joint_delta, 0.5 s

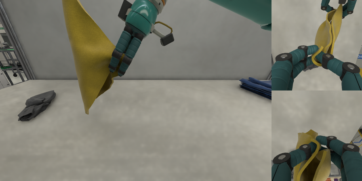R joints 76 32 -42 98 82 -88 -108, 452 47 1003, -1 48 -87, -100 -1 0, 0, tips 0 -5 141, 12 6 144, -12 7 144. L joints 115 56 -68 89 -76 103 -119, 491 134 1180, 14 0 -99, -99 -1 -14, 0, tips 0 5 142, 12 -5 144, -12 -7 145. Torso joints 474. Base. Head 0 25. Camera 200 0 1059, 91 0 -42, 0 -100 0

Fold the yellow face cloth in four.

R487538539512534497474500t500520487i500483491m500483491 L488504504507503489497500t500478486i500517491m500520489 B500500500
